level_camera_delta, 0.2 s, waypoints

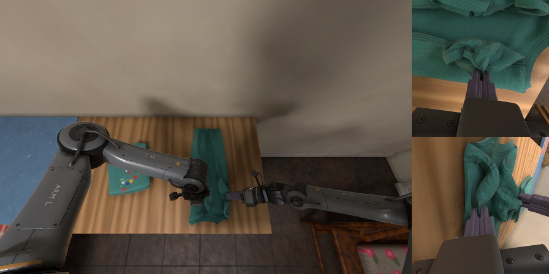R 108 777 53, -82 57 0, -55 -79 -26, 3. L -27 746 56, 4 100 0, 0 0 -100, 3. Base. Head 0 66. Camera 815, 0 91 41, 100 0 0

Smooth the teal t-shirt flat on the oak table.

R500500500500500500498 L485493501499500498498 B500500500
